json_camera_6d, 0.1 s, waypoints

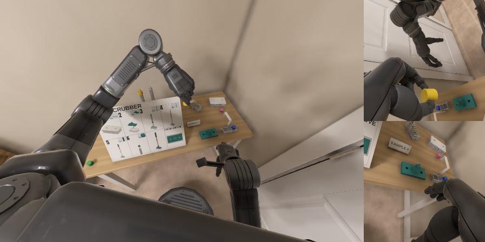R 160 172 533, 0 61 79, 21 -78 59, 96, tips 15 -12 123, 21 106 124, 4 106 125, -13 107 122, -28 104 102. L 15 -84 493, 35 39 85, -51 -68 52, 10, tips 15 -29 124, 15 -64 125, 7 -45 63, -10 -43 56, -22 -42 51. Base. Head 12 52. Camera 1437, 0 -61 -79
{"right": {"position": [0.160, 0.172, 0.533], "rotation": [-0.977, -0.165, 0.131, 0.211, -0.776, 0.595], "gripper": 0.096, "thumb": [0.015, -0.012, 0.123], "index": [0.021, 0.106, 0.124], "middle": [0.004, 0.106, 0.125], "ring": [-0.013, 0.107, 0.122], "little": [-0.028, 0.104, 0.102]}, "left": {"position": [0.015, -0.084, 0.493], "rotation": [-0.786, 0.618, 0.040, -0.511, -0.684, 0.521], "gripper": 0.010, "thumb": [0.015, -0.029, 0.124], "index": [0.015, -0.064, 0.125], "middle": [0.007, -0.045, 0.063], "ring": [-0.010, -0.043, 0.056], "little": [-0.022, -0.042, 0.051]}, "base": [0.000, 0.000, 0.000], "head": [0.212, 0.908]}

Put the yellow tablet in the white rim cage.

{"right": {"position": [0.162, 0.173, 0.532], "rotation": [-0.978, -0.165, 0.131, 0.211, -0.776, 0.594], "gripper": 0.096, "thumb": [0.015, -0.012, 0.123], "index": [0.021, 0.106, 0.124], "middle": [0.004, 0.106, 0.125], "ring": [-0.013, 0.107, 0.122], "little": [-0.028, 0.104, 0.102]}, "left": {"position": [0.018, -0.083, 0.493], "rotation": [-0.785, 0.619, 0.034, -0.513, -0.679, 0.525], "gripper": 0.000, "thumb": [0.016, -0.041, 0.121], "index": [0.017, -0.053, 0.122], "middle": [0.007, -0.045, 0.063], "ring": [-0.010, -0.043, 0.056], "little": [-0.021, -0.041, 0.051]}, "base": [-0.007, -0.068, -0.064], "head": [0.222, 0.906]}
